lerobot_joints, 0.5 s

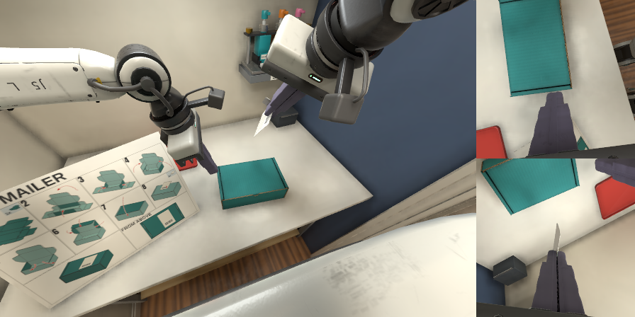R joints 144 53 -109 135 94 -78 116, 418 -185 359, 60 2 -80, 46 81 36, 0. L joints 108 19 -101 101 -73 67 -16, 415 -34 211, 2 -26 -97, -100 9 -5, 0. Torso joints 384. Base. Head -17 49. Camera 146 -23 550, 63 -20 -75, -30 -95 0
{"right_j1.pos": 143.9, "right_j2.pos": 53.1, "right_j3.pos": -108.8, "right_j4.pos": 135.2, "right_j5.pos": 94.0, "right_j6.pos": -78.3, "right_j7.pos": 115.7, "right_grip.pos": 0, "left_j1.pos": 107.8, "left_j2.pos": 18.7, "left_j3.pos": -100.6, "left_j4.pos": 101.1, "left_j5.pos": -72.8, "left_j6.pos": 67.4, "left_j7.pos": -16.0, "left_grip.pos": 0, "t1.pos": 384.0, "forward.pos": 0.0, "left.pos": 0.0, "turn_left.pos": 0.0, "pan.pos": -17.3, "tilt.pos": 48.8}

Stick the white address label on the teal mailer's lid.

{"right_j1.pos": 144.1, "right_j2.pos": 53.4, "right_j3.pos": -108.7, "right_j4.pos": 135.3, "right_j5.pos": 94.1, "right_j6.pos": -78.5, "right_j7.pos": 115.4, "right_grip.pos": 0, "left_j1.pos": 107.8, "left_j2.pos": 18.5, "left_j3.pos": -100.6, "left_j4.pos": 101.2, "left_j5.pos": -72.9, "left_j6.pos": 67.3, "left_j7.pos": -15.8, "left_grip.pos": 0, "t1.pos": 384.0, "forward.pos": -32.7, "left.pos": 3.2, "turn_left.pos": -11.0, "pan.pos": -17.2, "tilt.pos": 48.7}
